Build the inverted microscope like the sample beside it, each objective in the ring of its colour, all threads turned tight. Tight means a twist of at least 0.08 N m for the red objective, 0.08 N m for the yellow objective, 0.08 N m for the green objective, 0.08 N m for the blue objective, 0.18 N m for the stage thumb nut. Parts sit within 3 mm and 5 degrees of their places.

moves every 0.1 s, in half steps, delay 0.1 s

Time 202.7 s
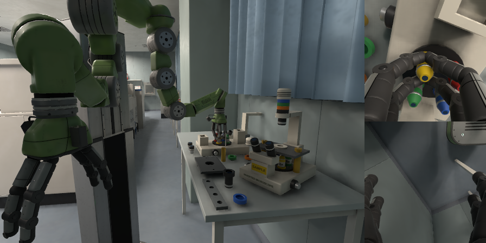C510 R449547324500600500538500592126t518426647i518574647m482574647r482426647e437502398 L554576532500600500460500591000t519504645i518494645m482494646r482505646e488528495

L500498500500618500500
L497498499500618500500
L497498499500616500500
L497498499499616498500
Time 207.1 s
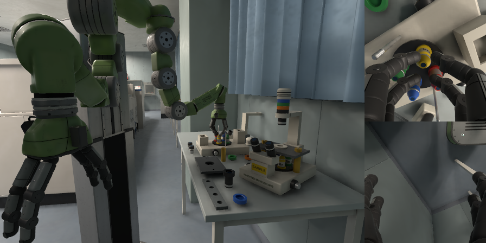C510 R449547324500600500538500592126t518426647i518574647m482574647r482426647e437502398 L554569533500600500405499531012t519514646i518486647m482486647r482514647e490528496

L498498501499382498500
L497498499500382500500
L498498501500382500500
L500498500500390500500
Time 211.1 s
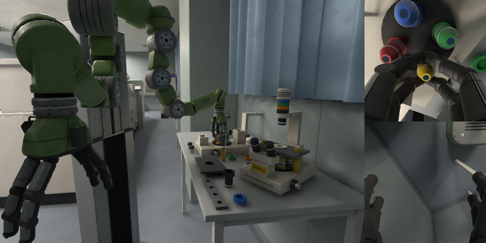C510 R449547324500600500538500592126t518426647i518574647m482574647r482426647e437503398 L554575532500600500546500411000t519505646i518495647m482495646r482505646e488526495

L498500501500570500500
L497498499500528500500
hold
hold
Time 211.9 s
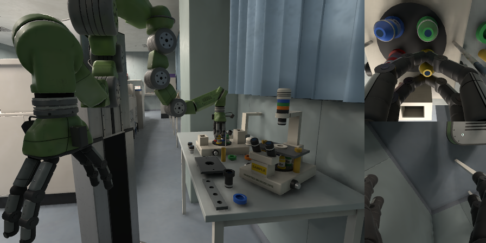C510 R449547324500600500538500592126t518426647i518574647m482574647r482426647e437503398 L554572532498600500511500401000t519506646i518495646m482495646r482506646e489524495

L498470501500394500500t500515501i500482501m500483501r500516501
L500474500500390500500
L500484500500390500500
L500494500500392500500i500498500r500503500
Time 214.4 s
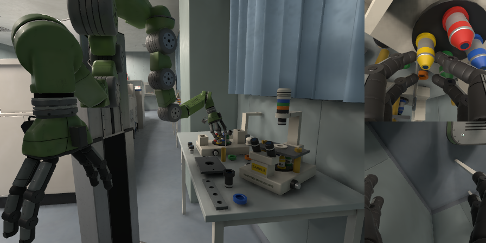C510 R449547324500600500538500592126t518426647i518574647m482574647r482426647e437503398 L556572529533591473564500577022t519519647i518481647m482483647r482518646e482531494

Li500500499m500505500r500496500
Lm500505500r500496500
Lm500505500r500496500
Lm500505500r500496500
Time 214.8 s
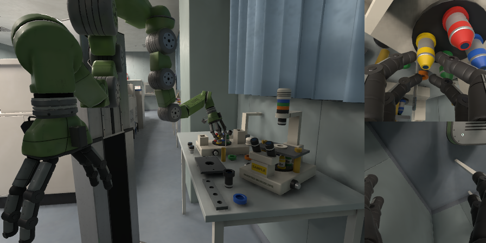C510 R449547324500600500538500592126t518426647i518574647m482574647r482426647e437503398 L556572529533591473564500577024t519520647i518481647m482488647r482514646e482531494

Lm500505500r500496500
Lm500505500r500496500
Lr500496500
Lr500495500
Lt500494498i500508498m500509496r500492497
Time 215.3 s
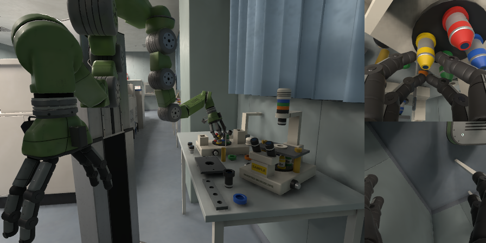C510 R449547324500600500538500592126t518426647i518574647m482574647r482426647e437503398 L556572529533591473564500577024t519520647i518480647m482494647r482508647e482531494

Lt500481493i500526489m500526485r500476486
Lt500471485i500540476m500539470r500463472
Lt500469483i500543472m500542465r500460467
Lt500469482i500543471m500542465r500459467
Li500543472r500460469
Lt500470483
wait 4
L498496501
hold
hold
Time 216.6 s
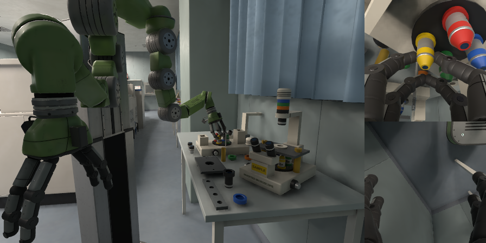C510 R449547324500600500538500592126t518426647i518574647m482574647r482426647e437503398 L557572529533591473564500577018t519516645i518483646m482497646r482506645e482531494

L496496499500514500500
L496496499500528500500
L496496499500534500500
L496496499500534500500
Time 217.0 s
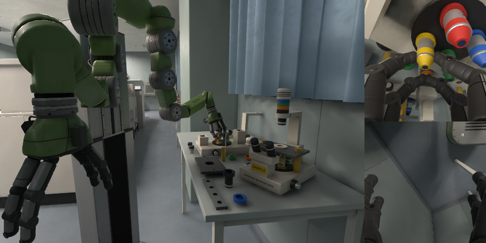C510 R449547324500600500538500592126t518426647i518574647m482574647r482426647e437503398 L556572529529590468573501568018t519516645i518483646m482497646r482506645e483530496

L495496497502534499500
L495496497502534499500
L496496499500534500500t499472485i500541474m500539469r500462472
L496496499500534500500t499471485i500542473m500540468r500461471
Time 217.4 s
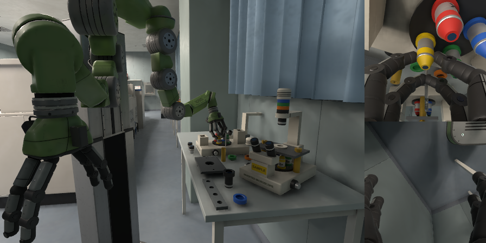C510 R449547324500600500538500592126t518426647i518574647m482574647r482426647e437503398 L556572529521591463587500549018t519517645i518483646m482497646r482506645e487529499

L496496499500534500500t499470483i500544471m500542465r500460468
L495496497500532500500
L496496499500520500500
hold
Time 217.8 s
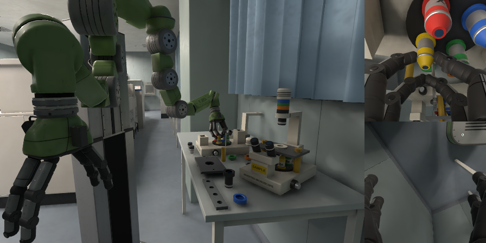C510 R449547324500600500538500592126t518426647i518574647m482574647r482426647e437503398 L555572528512590459596500530017t519517645i518483646m482497646r482505645e491528502

L497496499
L497496499502502499500
L497496499502504499500
L496496499500514500500
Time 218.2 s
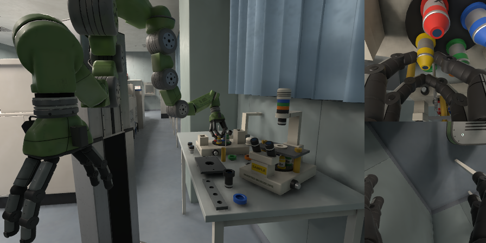C510 R449547324500600500538500592126t518426647i518574647m482574647r482426647e437503398 L555572528511590459596500527017t519516645i518483646m482497646r482505645e492527503

L496496499500526500500
L495496497500534500500
L495498497500532500500
L495498497500522500500
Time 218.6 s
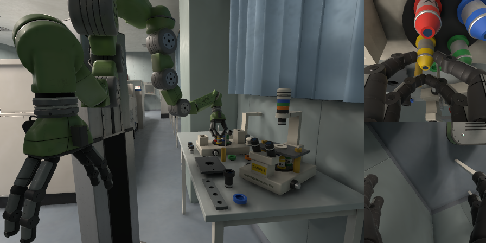C510 R449547324500600500538500593126t518426647i518574647m482574647r482426647e437503398 L554572529503590457600500509017t520516645i518483646m482497646r482505645e494526504

hold
Lt499471484i501542472m500542466
Li501542472
Lt499477489i501534481m500534476r500468478
L497496492t499492497i500513495m500513494r500488494
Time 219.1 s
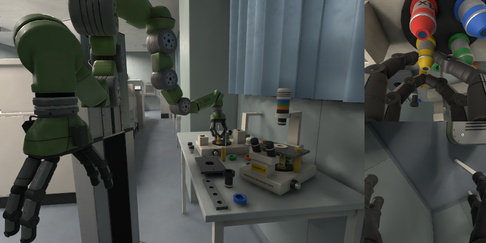C510 R449547324500600500538500593126t518426647i518574647m482574647r482426647e437503398 L554572529501590457600500502016t520516645i518484646m482497646r482506645e495524505

Lt500501500i500500501m500499500r500500501
L498496494t500501500i500499500r500501500
L498496494t500501499i500499499m500499499r500501499e497492499
Lt500501499i500499499m500499499r500501499
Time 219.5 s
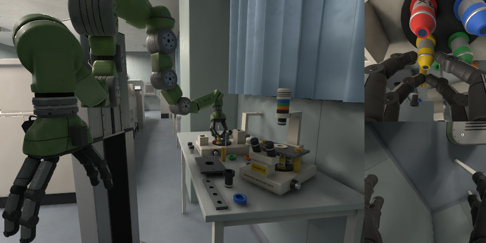C510 R449547324500600500538500592126t518426647i518574647m482574647r482426647e437503398 L554572529501590457600500502021t520519646i518482647m482494647r482508646e496524505

L497496497t500505500i500496500m500494500r500506500
L497480499t499513501i500488500m500482500r500518501
L498460501t499515501i500487500m500478500r500520501
L502442499502496499500t499509501i500492500m500482500
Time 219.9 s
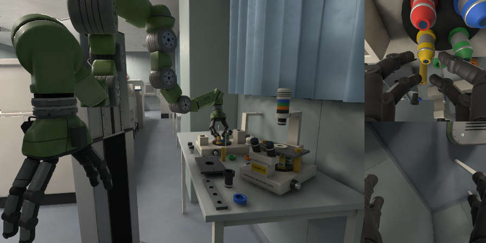C510 R449547324500600500538500592126t518426647i518574647m482574647r482426647e437502398 L554569528501590457600500502038t519528646i518474646m482484646r482518646e495522505

L511434494504488501500t499501500i500498500
L544434479509468501500t500497500r500503500e505472490
L579444466515446499500t500496500e516496486
L601470456516430497500r500501500
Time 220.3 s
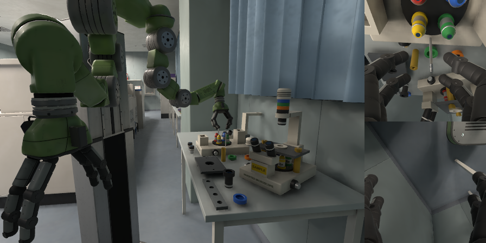C510 R449547324500600500538500592126t518426647i518574647m482574647r482426647e437502398 L560556526507593463598500518046t519532646i518469646m482470646r482529647e496513504

L605496455513422496500
L599516457510416491500
L592530459508412485500
L590536460503410478500
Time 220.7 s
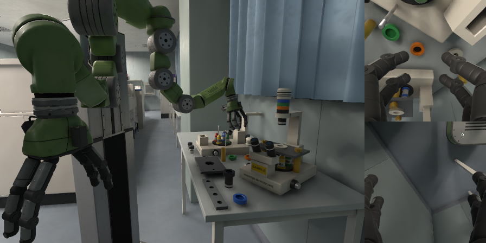C510 R449547324500600500538500592126t518426647i518574647m482574647r482426647e437503398 L582557517526595481573493568044t519530646i518470646m482470646r482530647e499520499

L594540459497408472500
L598546457493406465500
L601548456489410459500
L605548455486418458500
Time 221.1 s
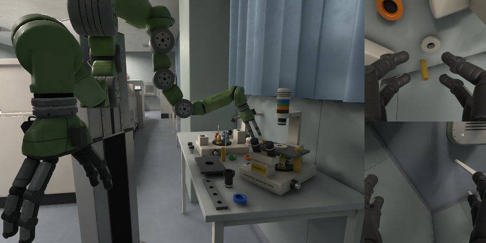C510 R449547324500600500538500592126t518426647i518574647m482574647r482426647e437503398 L601564510546589502522487597044t519530646i518470646m482470646r482530647e499525493

L609546460486432458500
L607542467487448462500
L584532481493470473500
L558520496499486484500
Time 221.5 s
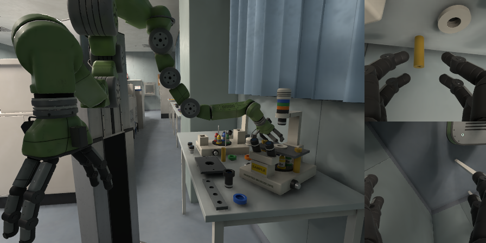C510 R449547324500600500538500592126t518426647i518574647m482574647r482426647e437503398 L624574502563574522470497595044t519530646i518470646m482470646r482530647e508524488

L529508505
hold
hold
hold
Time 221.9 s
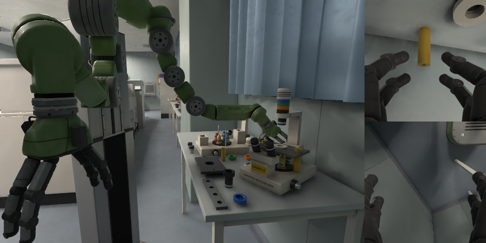C510 R449547324500600500538500592126t518426647i518574647m482574647r482426647e437503398 L633576502567570525464500593044t519529646i518470646m482470646r482530647e514522487

hold
hold
L500502500
L501502502
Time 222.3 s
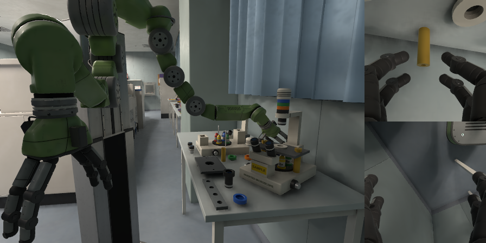C510 R449547324500600500538500592126t518426647i518574647m482574647r482426647e437503398 L633576502567570525464500593044t519529646i518470646m482470646r482530647e514522487

hold
hold
hold
L511500503
L525502505501500497500
